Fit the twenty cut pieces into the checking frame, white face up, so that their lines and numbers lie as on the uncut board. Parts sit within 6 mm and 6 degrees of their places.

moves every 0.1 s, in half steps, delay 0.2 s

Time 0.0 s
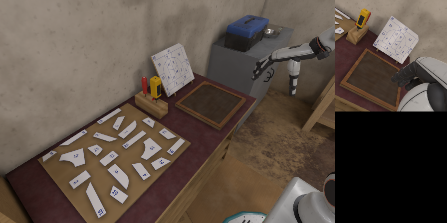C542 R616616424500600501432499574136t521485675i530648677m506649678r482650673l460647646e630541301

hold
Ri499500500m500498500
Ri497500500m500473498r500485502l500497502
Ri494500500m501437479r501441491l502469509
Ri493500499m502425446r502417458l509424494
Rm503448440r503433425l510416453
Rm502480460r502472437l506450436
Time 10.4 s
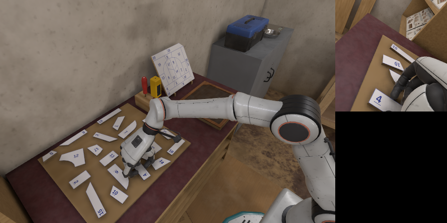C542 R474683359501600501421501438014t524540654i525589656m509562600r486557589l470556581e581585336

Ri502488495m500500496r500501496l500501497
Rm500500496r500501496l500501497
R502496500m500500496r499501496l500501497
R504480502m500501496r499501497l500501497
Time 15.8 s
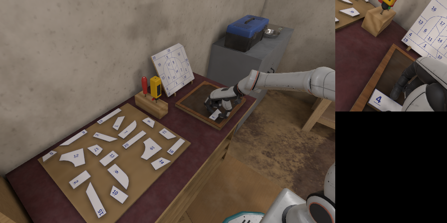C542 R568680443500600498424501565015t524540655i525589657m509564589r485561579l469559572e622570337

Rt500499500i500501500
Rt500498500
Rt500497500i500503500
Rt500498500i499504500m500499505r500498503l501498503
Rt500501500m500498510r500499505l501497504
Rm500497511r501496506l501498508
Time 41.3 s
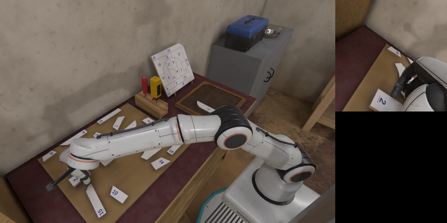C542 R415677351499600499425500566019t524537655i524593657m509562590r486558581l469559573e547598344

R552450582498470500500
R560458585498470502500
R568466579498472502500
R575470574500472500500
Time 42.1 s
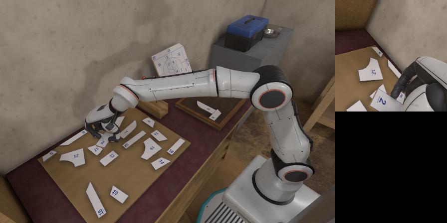C542 R439658383499600498404499529020t524537655i524593657m509564589r486561580l469559572e573576359

R602496537498472498500
R600502535498472498500
R600504535498470498500
R602506537498470498500
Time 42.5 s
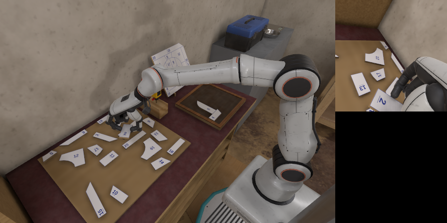C542 R460656393499600498400499508020t524537655i524593657m509564589r486561580l469559572e589570361

R603510540498470496500
R601512541496470496500
R597514545496470496500
R597516549498470496500
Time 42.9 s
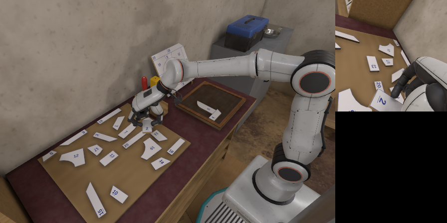C542 R481658401499600498401499486020t524537655i524593657m509564589r486561580l469559572e599567361

R597518549498470496500
R597518551498470496500
R592520553496470496500
R590520555498470496500
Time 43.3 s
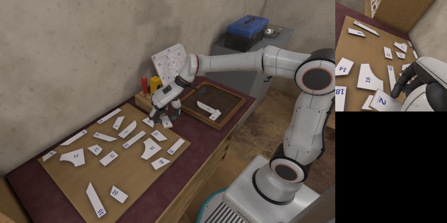C542 R502661412499600498406498465020t524537655i524593657m509564589r486561580l469559572e603566363

R579518548498474494500
R558514534498480494500
R535510521498488494500
R516504507
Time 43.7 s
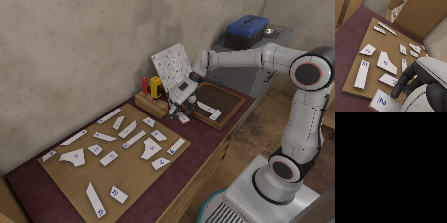C542 R520665423500600498416498446020t524537655i524593657m509564589r486561580l469559572e603567368

hold
hold
R502500500
hold
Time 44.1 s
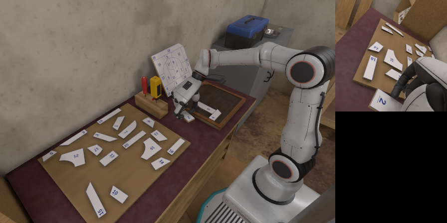C542 R525666426502600497419500442020t524537655i524593657m509564589r486561580l469559572e603568371

hold
R502500500
hold
hold
R502500498
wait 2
B501493500
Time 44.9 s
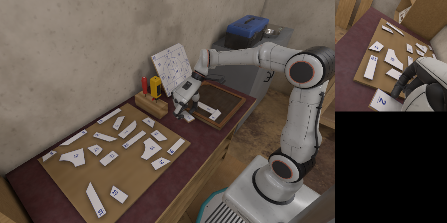C542 R525667426503600497419500442020t524537655i524593657m509564589r486561580l469559572e602568371

B502481500
B504468500
B505457500
B506448500
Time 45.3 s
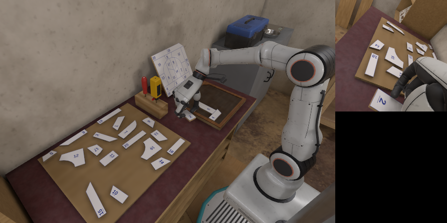C542 R528667429503600498419501442020t524537655i524593657m509564589r486561580l469559572e604568374

B507441500
B508438500
B508438500
B507442499
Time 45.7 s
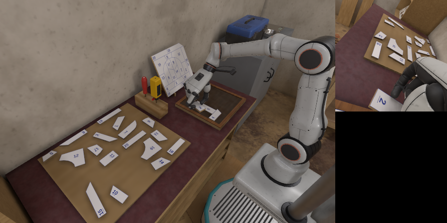C542 R544667447503600497419501442020t524537655i524593657m509564589r486561580l469559572e619568390

B506448499
B505457500
B504467500
B503479500
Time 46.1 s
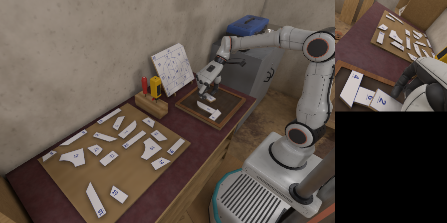C542 R560667466502600497418500442020t524537655i524593657m509564589r486561580l469559572e635568409

hold
hold
hold
hold
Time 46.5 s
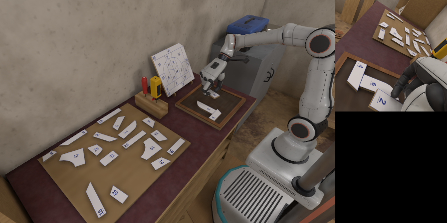C542 R565667472502600497418500442020t524537655i524593657m509564589r486561580l469559572e642568417

hold
R515502509500496500500
R533506518500490500500
R554512534502484502500
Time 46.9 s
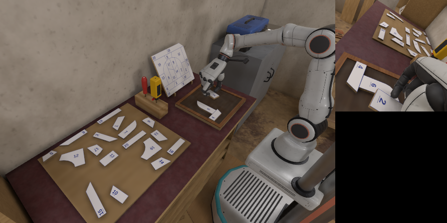C542 R565667472503600497419500442020t524537655i524593657m509564589r486561580l469559572e642568417

R567518543502478502500
R573524547502476500500
R571530547502476498500
R552532534500482498500
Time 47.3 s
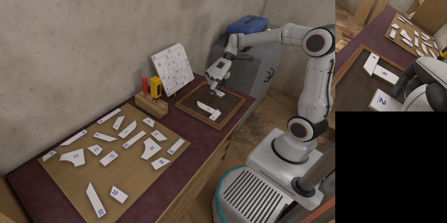C542 R576670480501600499427500431020t524537655i524593657m509564589r486561580l469559572e642569421

R529530518500490498500
R512518507
R504506500
hold
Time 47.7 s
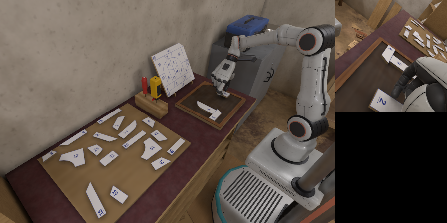C542 R586677487501600500435501424020t524537655i524593657m509564589r486561580l469559572e641572429

hold
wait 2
R500498498
hold
R500498498
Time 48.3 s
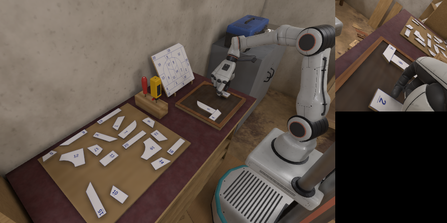C542 R586677487502600500435501424020t524537655i524593657m509564589r486561580l469559572e641572429

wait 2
R502504498
R502508496502502498500
R502508496
R502504498
